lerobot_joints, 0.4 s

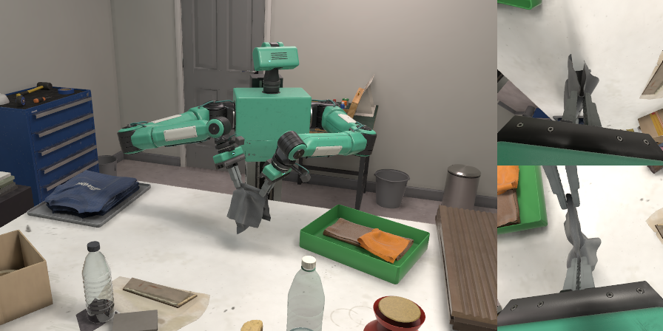R joints 83 55 -70 121 -95 80 20, 544 -181 1054, 29 31 -90, 73 -69 -1, 3. L joints 91 6 -80 64 -67 92 -73, 623 -97 1056, -32 -34 -89, 73 -69 0, 11. Torso joints 618. Base. Camera 2039 -301 1687, -93 10 -35, 10 100 2
{"right_j1.pos": 83.0, "right_j2.pos": 54.6, "right_j3.pos": -70.4, "right_j4.pos": 121.2, "right_j5.pos": -94.6, "right_j6.pos": 79.9, "right_j7.pos": 19.5, "right_grip.pos": 3, "left_j1.pos": 90.5, "left_j2.pos": 5.9, "left_j3.pos": -79.8, "left_j4.pos": 63.5, "left_j5.pos": -67.4, "left_j6.pos": 91.7, "left_j7.pos": -73.4, "left_grip.pos": 10, "t1.pos": 617.5, "forward.pos": 0.0, "left.pos": 0.0, "turn_left.pos": 0.0}

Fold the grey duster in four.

{"right_j1.pos": 81.1, "right_j2.pos": 59.1, "right_j3.pos": -69.6, "right_j4.pos": 120.4, "right_j5.pos": -93.4, "right_j6.pos": 78.4, "right_j7.pos": 14.0, "right_grip.pos": 0, "left_j1.pos": 90.1, "left_j2.pos": 0.8, "left_j3.pos": -80.3, "left_j4.pos": 57.7, "left_j5.pos": -68.3, "left_j6.pos": 90.9, "left_j7.pos": -74.2, "left_grip.pos": 5, "t1.pos": 617.6, "forward.pos": 0.0, "left.pos": -0.1, "turn_left.pos": 0.0}
